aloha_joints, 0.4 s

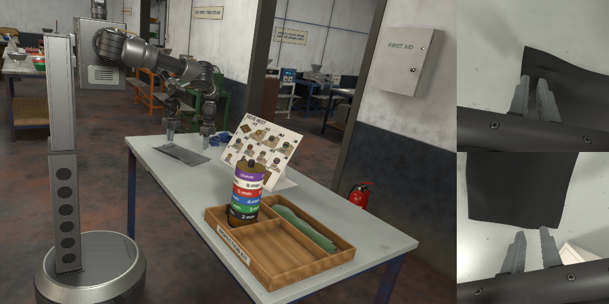R joints 79 1 -117 61 -60 3 15, 566 -76 84, 0 0 -100, 66 75 0, 21. L joints 73 24 -117 93 -57 -17 8, 455 193 40, 0 0 -100, 50 -87 0, 12. Torso joints 883. Base. Camera -119 -1567 654, 46 82 -34, 89 -45 12
[1.277, 0.410, -2.034, 1.620, -0.997, -0.296, 0.139, 0.11, 1.377, 0.019, -2.048, 1.067, -1.053, 0.049, 0.256, 0.19, 0.883, 0.000, 0.000, 0.000]

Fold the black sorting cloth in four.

[1.313, 0.421, -2.026, 1.641, -1.021, -0.273, 0.119, 0.16, 1.409, -0.026, -2.113, 1.036, -1.021, 0.120, 0.010, 0.22, 0.884, 0.000, 0.000, 0.000]
